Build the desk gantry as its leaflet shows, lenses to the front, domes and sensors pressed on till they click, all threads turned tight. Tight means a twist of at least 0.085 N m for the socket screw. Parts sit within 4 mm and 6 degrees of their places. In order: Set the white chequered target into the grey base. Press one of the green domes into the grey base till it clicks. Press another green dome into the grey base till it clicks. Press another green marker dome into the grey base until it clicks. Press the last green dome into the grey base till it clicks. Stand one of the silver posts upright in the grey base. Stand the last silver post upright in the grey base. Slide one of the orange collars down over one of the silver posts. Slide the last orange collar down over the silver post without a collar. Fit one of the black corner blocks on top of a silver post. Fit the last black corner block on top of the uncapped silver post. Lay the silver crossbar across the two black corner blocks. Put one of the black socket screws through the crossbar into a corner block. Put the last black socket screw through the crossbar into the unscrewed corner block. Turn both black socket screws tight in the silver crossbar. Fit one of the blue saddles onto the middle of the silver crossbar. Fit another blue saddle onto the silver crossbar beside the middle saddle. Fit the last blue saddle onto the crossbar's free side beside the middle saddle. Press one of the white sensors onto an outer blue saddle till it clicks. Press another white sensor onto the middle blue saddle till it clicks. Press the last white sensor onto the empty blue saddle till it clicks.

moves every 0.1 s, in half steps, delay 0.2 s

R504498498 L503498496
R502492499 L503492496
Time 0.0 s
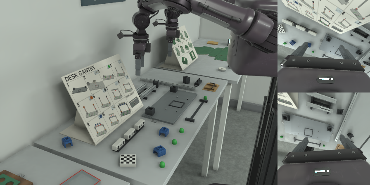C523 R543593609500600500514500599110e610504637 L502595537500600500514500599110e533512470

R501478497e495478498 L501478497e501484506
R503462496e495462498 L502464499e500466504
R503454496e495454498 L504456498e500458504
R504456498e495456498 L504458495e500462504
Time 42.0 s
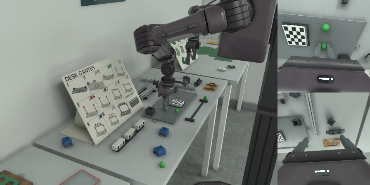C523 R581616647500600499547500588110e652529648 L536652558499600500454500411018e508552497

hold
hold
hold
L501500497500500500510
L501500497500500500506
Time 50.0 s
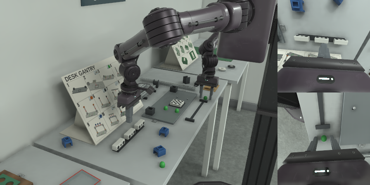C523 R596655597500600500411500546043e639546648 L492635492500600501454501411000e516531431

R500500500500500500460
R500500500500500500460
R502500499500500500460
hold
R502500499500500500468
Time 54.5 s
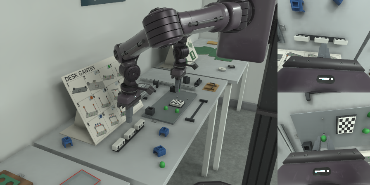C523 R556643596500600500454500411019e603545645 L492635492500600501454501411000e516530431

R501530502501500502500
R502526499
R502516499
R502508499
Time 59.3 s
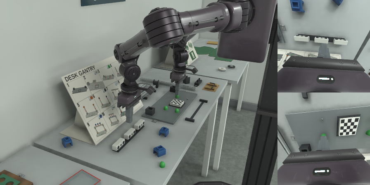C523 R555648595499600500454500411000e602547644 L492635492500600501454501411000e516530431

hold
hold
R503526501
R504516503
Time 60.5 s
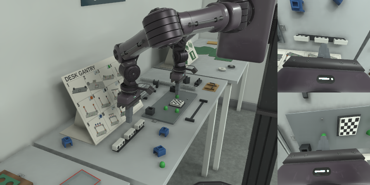C523 R556648596500600500454500411000e603547644 L492635492500600501455501411000e516530431

R508486516 L504500498500502500540
R515482533 L511500490497508499540
R522480552 L521502476495516498533
R531482574 L534504458493528495500
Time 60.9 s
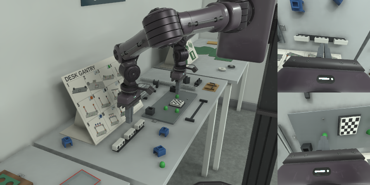C523 R557646598500600500454500411000e606545646 L492635492500600501453501412017e517530431

R538484591 L545506439490540494500
R539484597 L557508423486550491500
R539486599e568468510 L563512412484556490500
R539488599 L564514406484560490500
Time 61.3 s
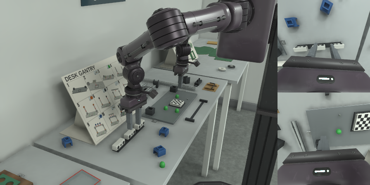C523 R563642615499600500454500411000e623539650 L500637481503600494433497426043e522530425

R538488600 L564512409484560490500
R539488599 L561512413484558490500
R540488601 L556516417484554490500
R540488601 L545518434487544493500
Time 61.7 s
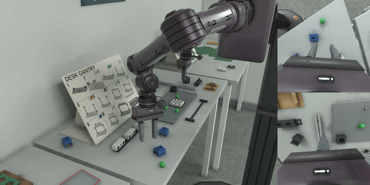C523 R571639638499600500454500411000e637534651 L514639461504598479407496463043e531530416

R537488598 L534518451490532494500
R533488586 L518516470494520496500
R528490571 L509514486497510499500
R520494553 L504508495
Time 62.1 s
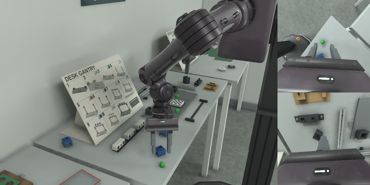C523 R579637657499600500454499411000e644532650 L522643448502595470400500491043e536530413

R513496534
R507496514 L501500497
hold
hold
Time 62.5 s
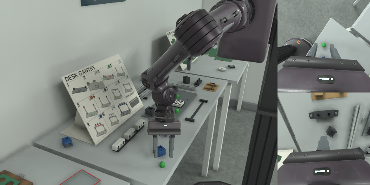C523 R583636670500600500454500411000e646531649 L523645447501595469400500496043e536530413

hold
hold
hold
hold
R501498497
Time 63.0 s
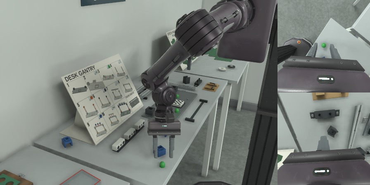C523 R583635670500600500454500411000e646531649 L523645447501595469400500496043e536530413

hold
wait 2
L502508499
L502518499
L500528500
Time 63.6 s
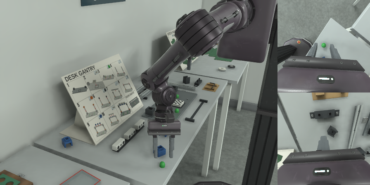C523 R583635670500600500454500411000e646531649 L523646447501595469400500496043e535530413

L500534500
L500530500502500499500
L500522500
hold
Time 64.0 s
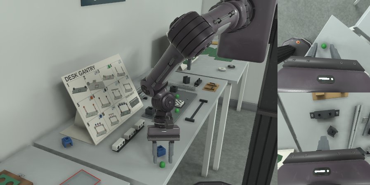C523 R583635670500600500454500411000e646531649 L523652447502595469400500496043e531532416

L502502499
hold
hold
L502500499500500500460
L502500499500500500460
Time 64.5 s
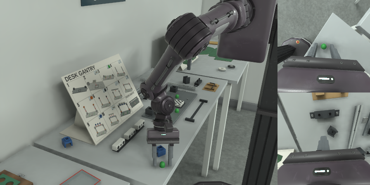C523 R583635670500600500454500411000e646531649 L523654447502595470400500496043e531533417

L501500497500500500460
hold
L502498499500500500469
hold
hold
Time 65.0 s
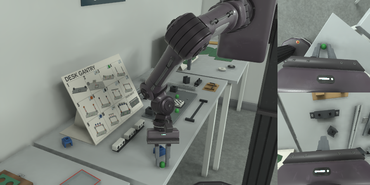C523 R583635670500600500454500411000e646531649 L523654447502595469400501496019e531533417

hold
L502494499
L502486499
L503472505501494502500
L508460516501486502500
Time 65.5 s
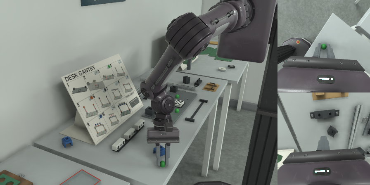C523 R583635670500600500454500411000e646531649 L523652447502595469400501496019e531532416

L516456532500474500500
L523460553499460498500
L528470573499444498500
L536484587499432498500
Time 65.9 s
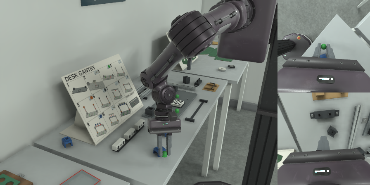C523 R584635670499600500454500411000e646531649 L526643455507595471403500476019e530532417

L541492598500426500500
L541496602500424500500
L541496602500422500500
L541496602500422500500
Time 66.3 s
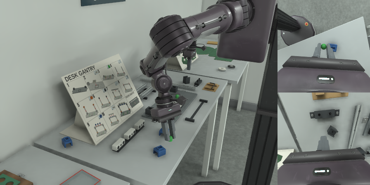C523 R583635670500600500454500411000e646531649 L534641476522595478429500429019e519536429

L538498604500422500500
L537498603502422499500
L535496603502422499500
L535496603501422502500
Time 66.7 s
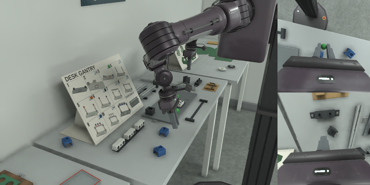C523 R583635670499600500454500411000e646531649 L541641496530595492474500404019e514540436

L535498603501422502500
L535496603500422500500
L532496603500422500500e486534556
L531496603502424499500e490536564
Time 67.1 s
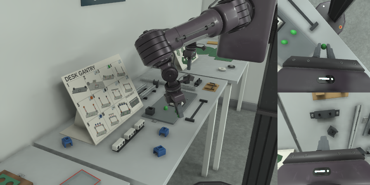C523 R583635670500600500454500411000e646531649 L549640520529595510532500405019e511547445

L530496602502424499500e496542572
L530496599500422500500e500546583
L530496599500422500500
L529496600500422500500
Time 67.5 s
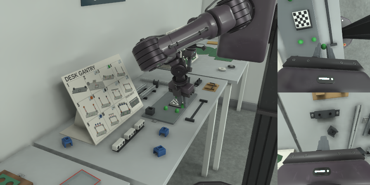C523 R583635670500600500454500411000e646531649 L557639546517595525583500445019e509558464

L530496597500422500500
L530496597501422502500
L529498595501424502500
L528500589500428500500e557516624
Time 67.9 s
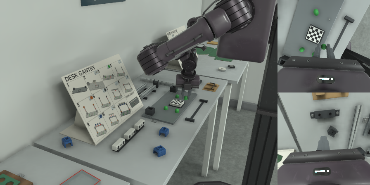C523 R583635670500600500454500411000e646531649 L562639566502595530600500494019e513567482

L525504575502438499500e552496610
L518506558502452499500e546496582
L514510536502466499500
L508510516500482500500
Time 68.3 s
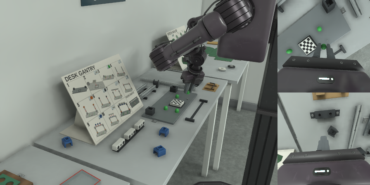C523 R584636670499600500454500411000e646531649 L568640586486595527589500546019e528572512

L503508505500492500500
hold
hold
hold
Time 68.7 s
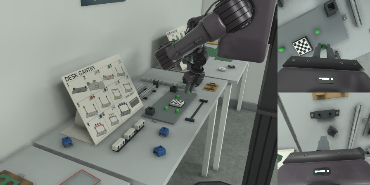C523 R583635670499600500454500411000e646531649 L569642589484595526584500554019e531573515

hold
hold
L500498496
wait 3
L501498497
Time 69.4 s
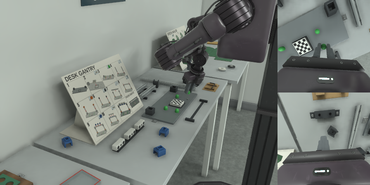C523 R583635670499600500454500411000e646531649 L569642589484595526584500554019e531573515

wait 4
L501506497
L501516497
L501526497
L501530497
L501524497
